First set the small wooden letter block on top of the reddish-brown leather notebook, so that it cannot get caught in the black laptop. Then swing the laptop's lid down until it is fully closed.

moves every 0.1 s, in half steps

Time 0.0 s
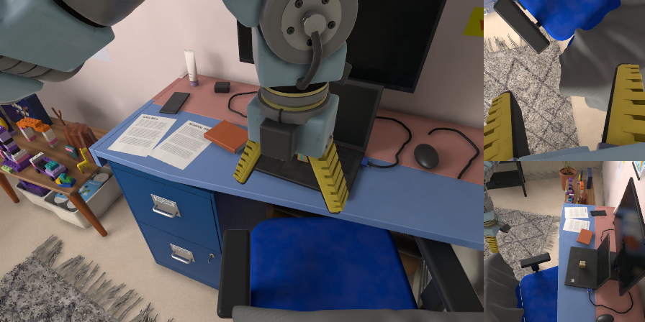C542 R508575318500600500589500455092e452518314

hold
B503500501
B511500502
B522500503
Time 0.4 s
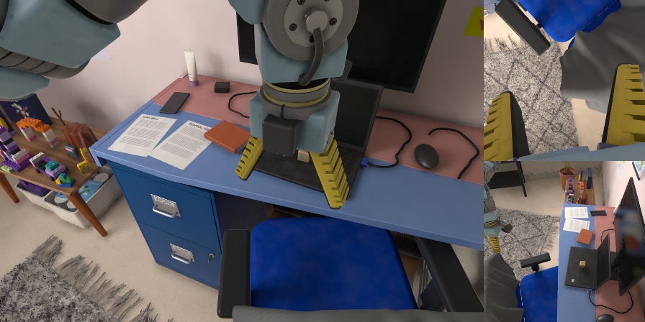C542 R509575322500600500589500455092e453518316

B533500505
B542500507
B550500509
B557499510
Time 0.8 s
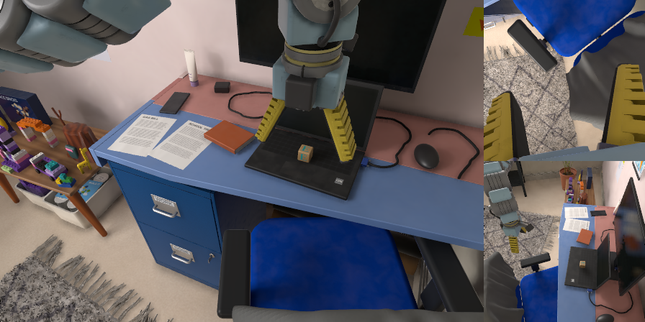C542 R517575343500600500590500457092e460518334

B562498510
B565498511
B566498511
B565497511
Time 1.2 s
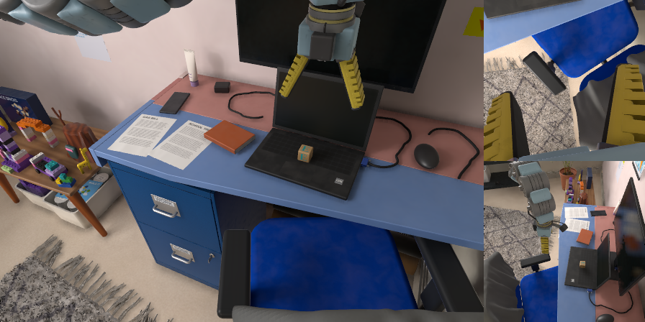C542 R529575374500600500592500460092e472518363

B562496511
B557497510
B551497509
B543496507
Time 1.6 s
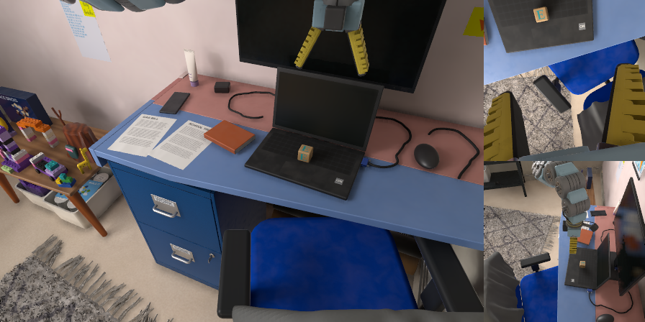C542 R539575401500600500593500463092e483518389

B534497506
B525498504
B514498502
hold
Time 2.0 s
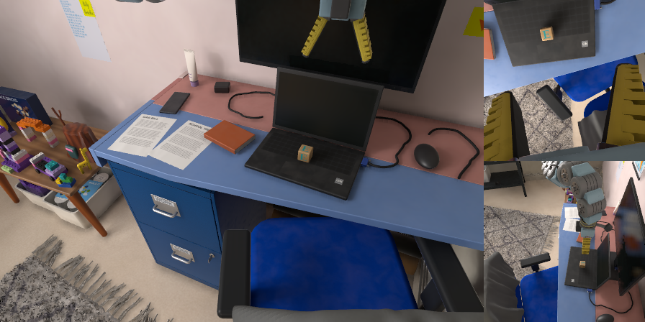C542 R543575411500600500593500464092e488518401

hold
hold
hold
hold
R500502500
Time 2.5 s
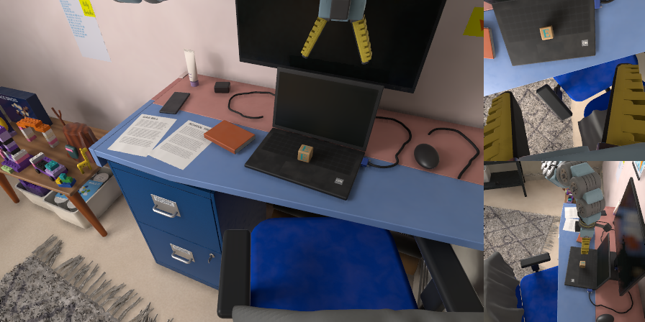C542 R543575410500600500593500464092e488518400

R500514500e500514500
R500530500e500530500
R499542498e500542500
R500550500e499548498
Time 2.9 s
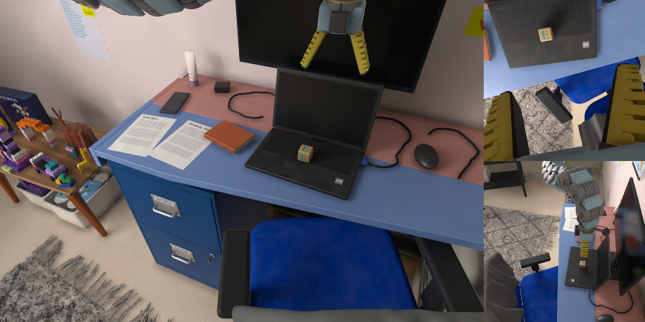C542 R543583410500600500593500464092e488524400

R500550500e500548500
R500546500e500544500
R500540500e500540500
R500536500e500538500
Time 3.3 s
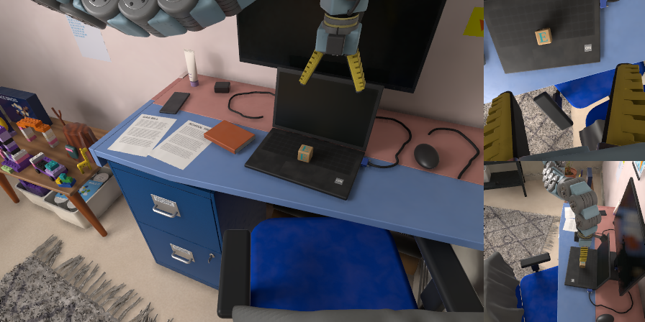C542 R543593410500600500593500464092e488534400

R500526500e500532500
R500512500
hold
hold
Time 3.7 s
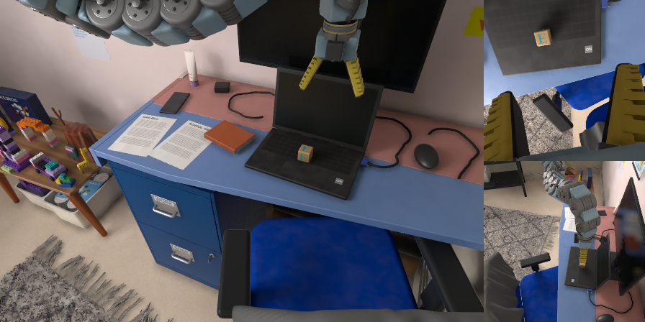C542 R543595410500600500593500464092e488538400

hold
hold
R493520508500502500496e497518492
R487544518500504500488e493540485
R477570526500508500500e491564479
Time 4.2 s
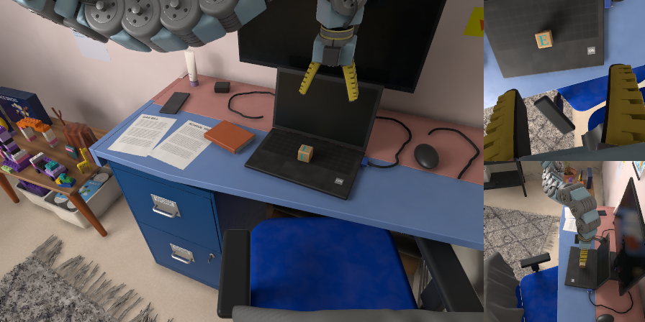C542 R542600412500600500593500463081e487542399

R475584533500510500492e485568491
R473596534500510500500
R477600532502508499495
R483600521502506499500
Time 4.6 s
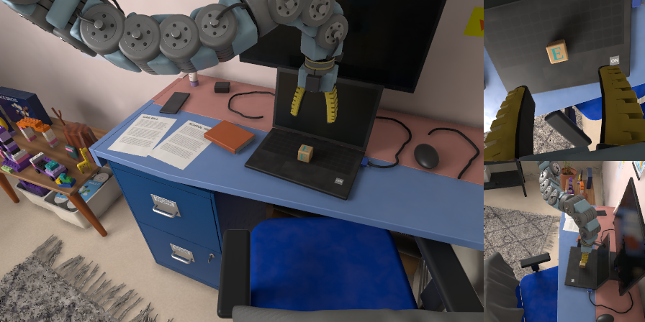C542 R536620419500600499590500457069e484557400

R486600514502506499500
R494578512
R499554506
R503528500
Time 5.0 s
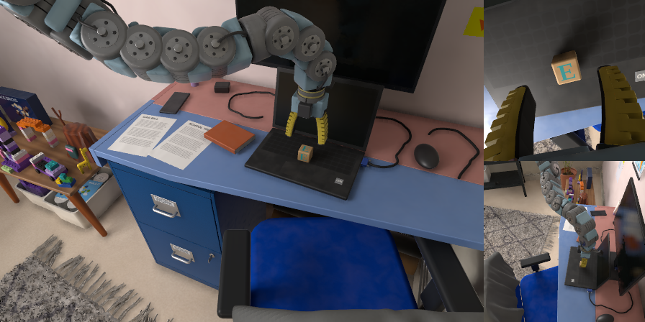C542 R534638422499600500589501454069e481566404

R502508499500500497497
hold
hold
hold
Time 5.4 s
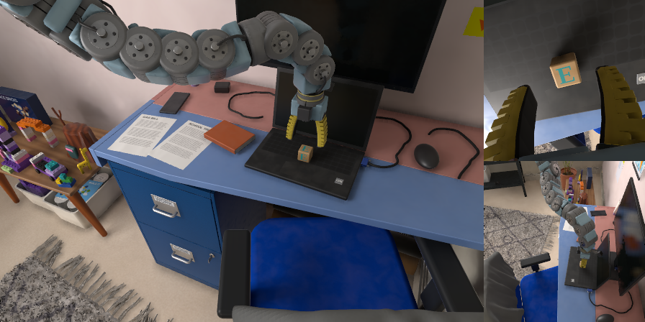C542 R534639422500600500589500454067e481567404

hold
R501516502500500500496
R503532500500500500491
R501544502
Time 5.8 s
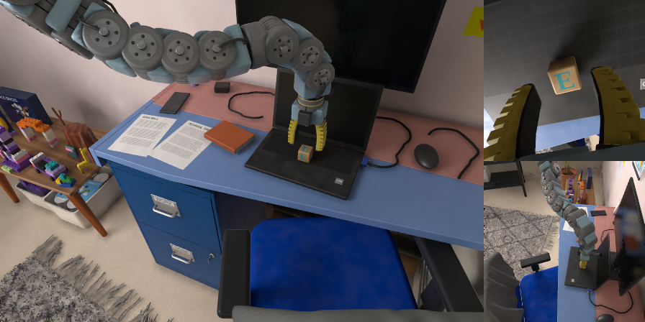C542 R535644422500600500589500454058e481568405

R500550500500498500497
R500546500
R500532500
R497518500
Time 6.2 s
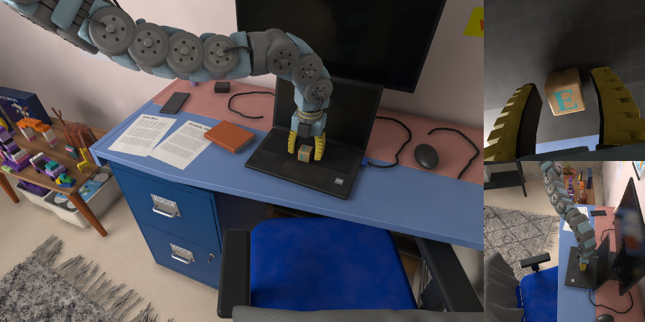C542 R535652422499600500589501455056e481571410

hold
hold
R500502500500500500460
R500502500500500500460
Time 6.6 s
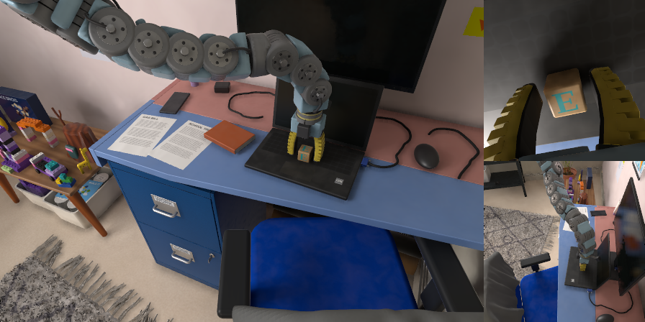C542 R535653422500600500589500455052e481572410

R500500500500500500460
R502500499500500500460
R500500500500500500490
R499502498500500500490
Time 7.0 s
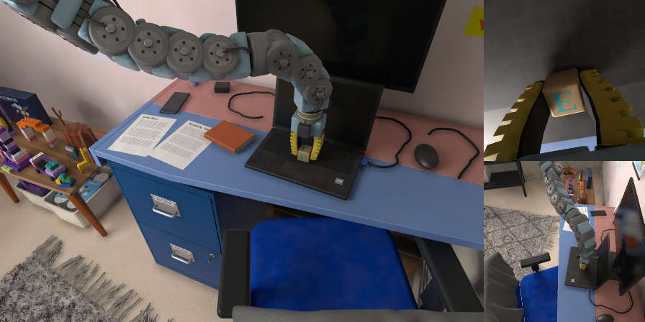C542 R535652422500600500589500455032e481572410

R499500498500500500490
R500482500500500500490
R500464500500500500490
R499456498500500500490
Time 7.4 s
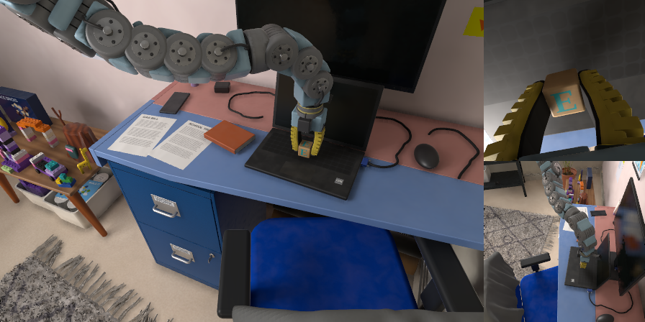C542 R535647422500600500589500455032e481571408

R499460498500500500490
R502474499
R500492500
hold
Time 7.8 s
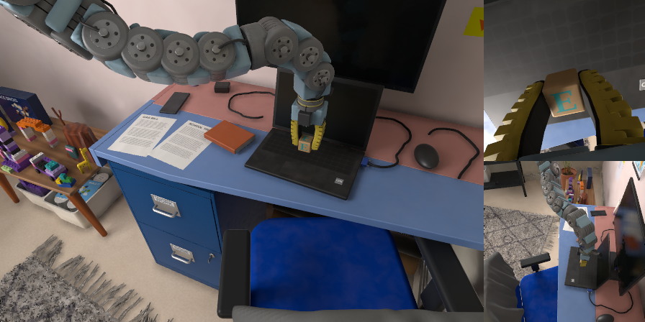C542 R535643422500600500589500455032e480569405

hold
hold
hold
R485500510500506500500
R466500522500512500500
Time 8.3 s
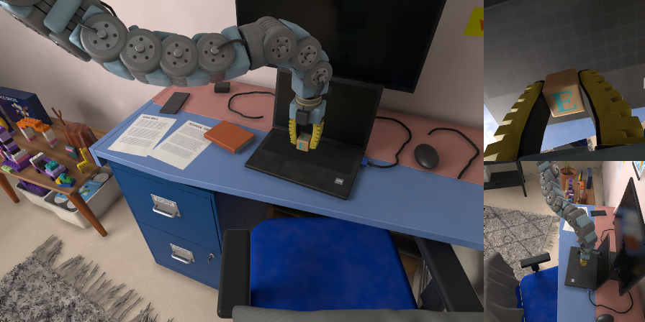C542 R533642423501600500588499452032e480569404

R442500533500518500500
R426502541501524502500
R415502547502526503500
R412502547502528503500
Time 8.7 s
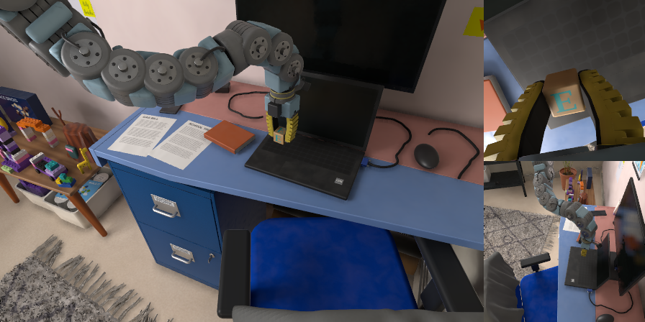C542 R516642433502600500578499438032e471574399

R412502550502530503500e467510491
R413502551501530504500e472502497
R413500551500528503500e474498503
R412500550501528502500e474500506
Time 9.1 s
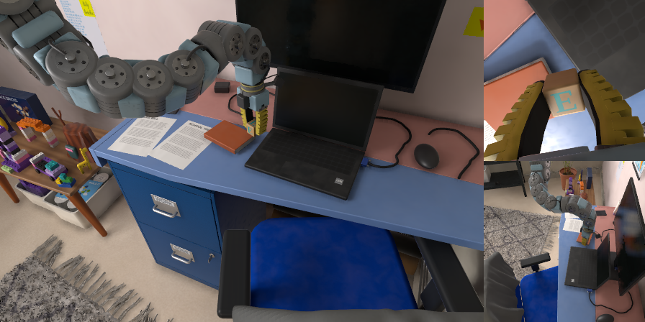C542 R497642443501600499563499422032e464575397

R413500551501528502500e476500512
R416506549501528504500e478502515
R432520539500524503500e477514519
R451536529501516502500e477528519
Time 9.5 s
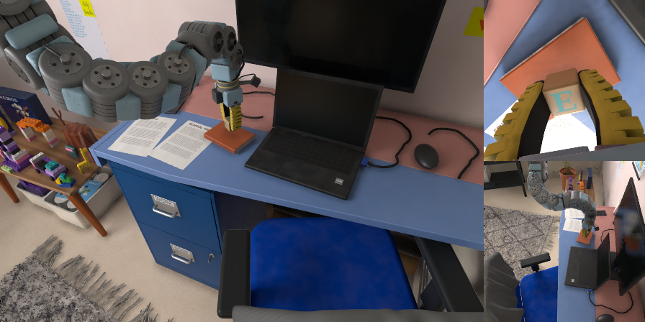C542 R480645453500600499547499412032e458576401

R474540516501508502500e482526509
R491532505e490516503
R500516500
hold
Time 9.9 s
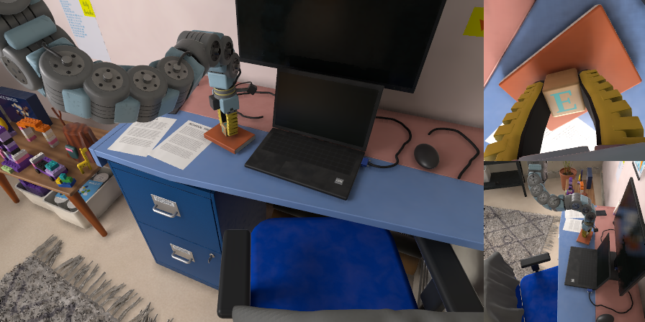C542 R478651454500600500545500411032e456580402

hold
R499502498500500500529
hold
hold
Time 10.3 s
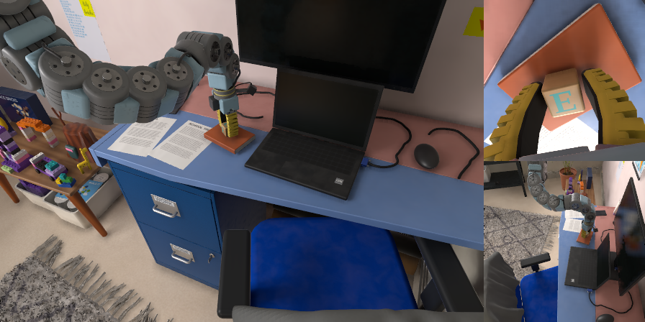C542 R478651454500600500545500411051e456580402

hold
hold
hold
R500486500
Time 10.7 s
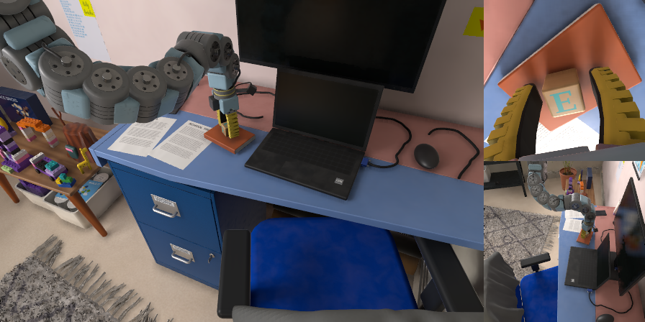C542 R478651454500600500545500411057e456580402

R500460500
R512436498500506500503
R532422492502518499500
R550424486504526499506e536452484
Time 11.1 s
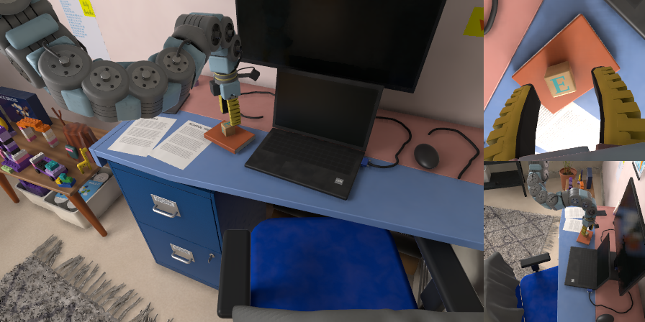C542 R482636453501600501537501407064e459575400

R562436484504534499500e537456486
R570446482504538499505e534466488
R569448484507538499500e534470491
R569446481507538499506
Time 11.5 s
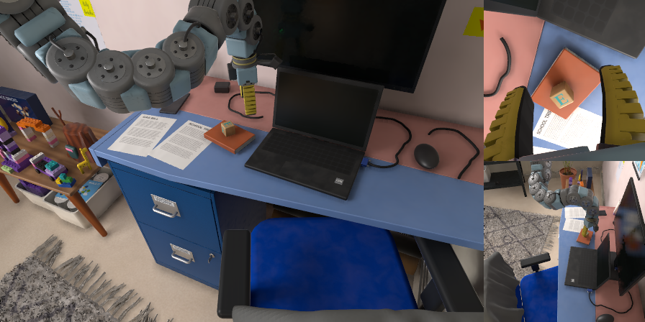C542 R497623449503600506510505401076e466566397

R566448480504536499500
R566448480504536499505
R569446484507538499500
R569450481507538499506
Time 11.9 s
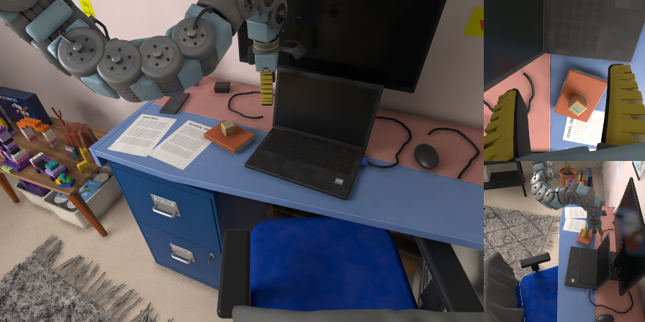C542 R512612444504599509482510402087e473559395

R573450485507536499500
R577460494507534499500
R586474508507532499500
R581488522506526498500
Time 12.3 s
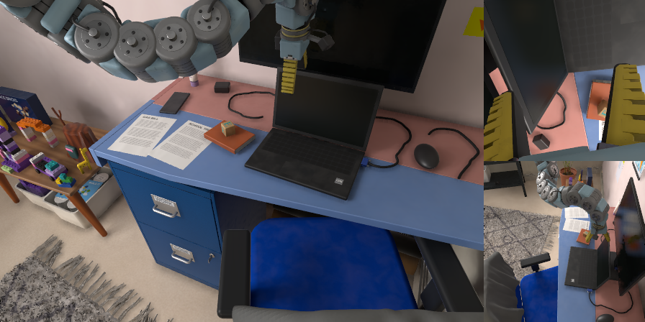C542 R530605445506599514458515411090e481553400

R568498525505518496500
R545504518502510496500
R519504508
hold
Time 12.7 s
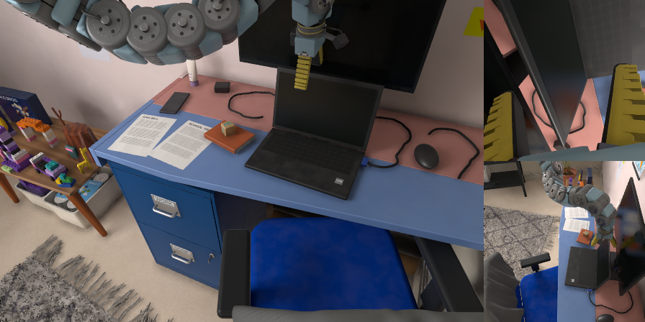C542 R538605448507599515452517414090e485551409

hold
hold
hold
R500522500
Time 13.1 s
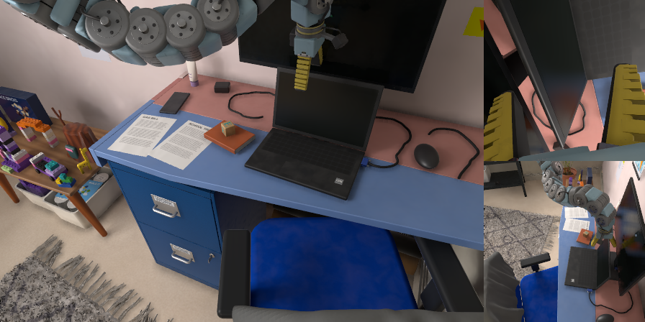C542 R538605448508599515453517414090e484551409

R498540494
R488540479
R479528458
R464514432497500502500
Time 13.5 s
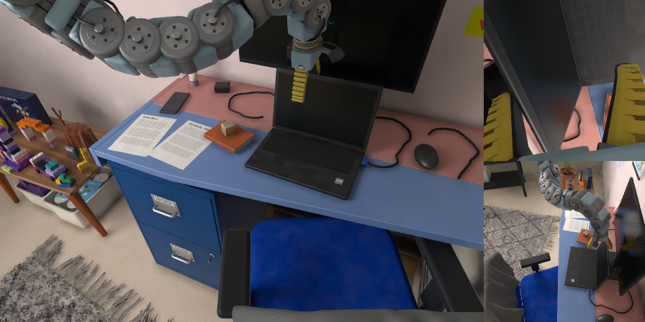C542 R535611442509598515453518414091e482556404

R448510406492502506500
R443518400491500507500
R445524403489500509500
R448538406489500509500
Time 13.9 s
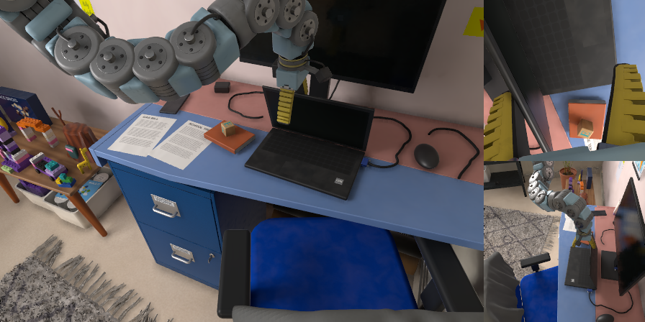C542 R523615421506600508452510413090e475558384

R453550412489500509500e465528441
R456564420491500507500e465536453
R461574429491500507500e463548466
R464584439489500506500e465554482
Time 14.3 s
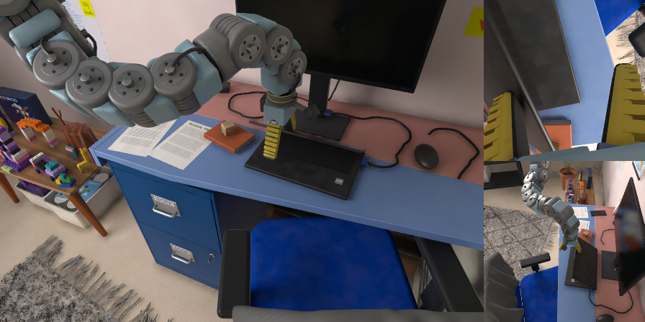C542 R514630404501600501452501412091e467566373

R474584454491500505500
R481578469492500503500
R487564480492500503500
R493550488494500502500
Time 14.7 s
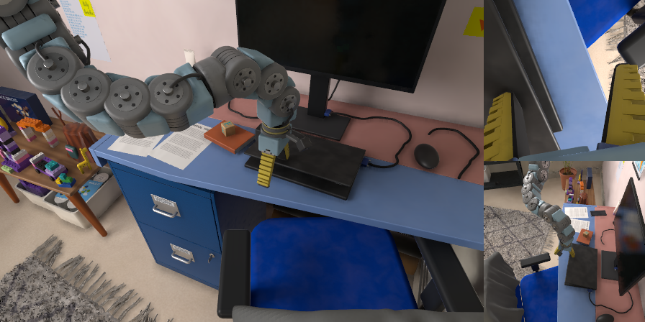C542 R510647398497600496452495413091e463575373

R498540494496500501500
R499534496
R499528498497500500500
R499514498
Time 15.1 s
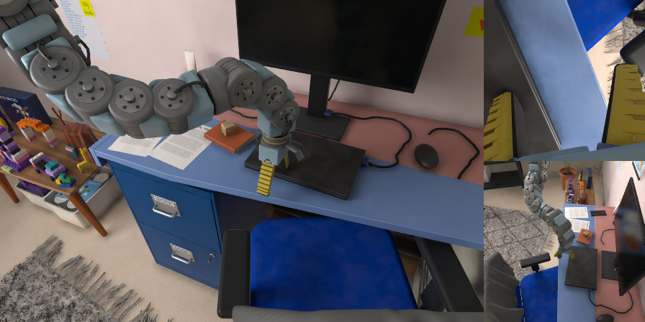C542 R510653397497600494452494413090e462578375

hold
hold
hold
R496482495
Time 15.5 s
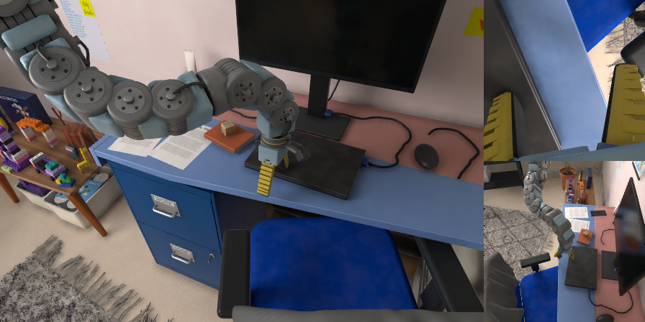C542 R510652397497600495452494413090e462578375

R494456489
R493436485
R492430483
R492436486
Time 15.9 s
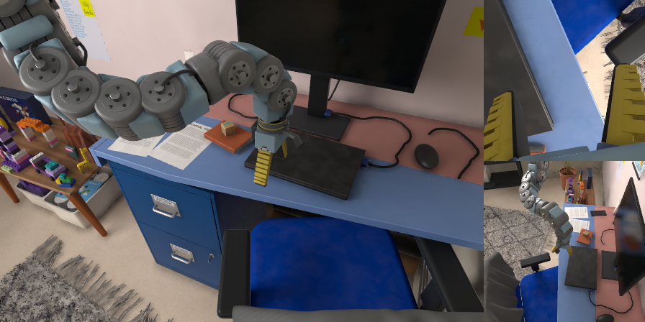C542 R508639394498600494452493413090e461572369

R494450489
R498472494
R500490497
hold
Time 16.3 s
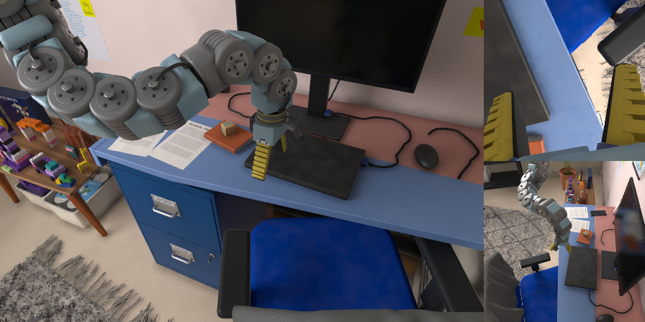C542 R507634393497600494452493413090e461569366

hold
hold
hold
hold
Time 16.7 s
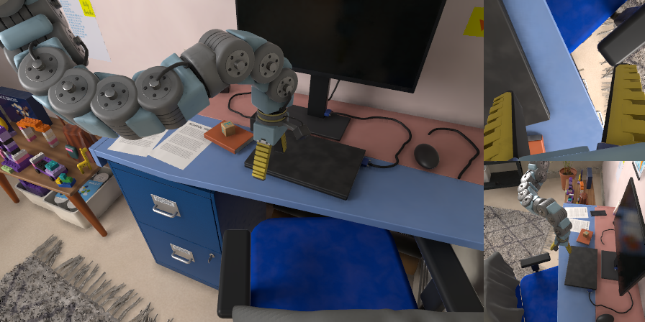C542 R507633393497600494452493413090e461568367

hold
hold
hold
hold
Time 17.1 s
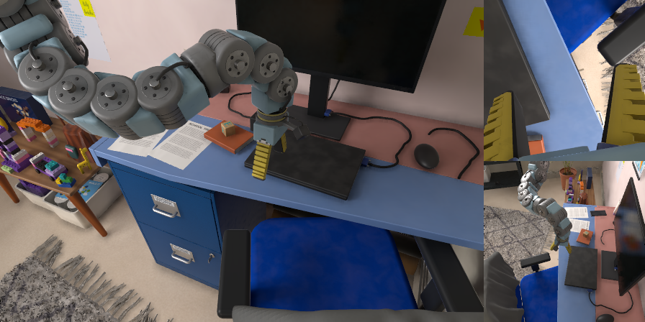C542 R507633393497600494452493413090e461568367

done
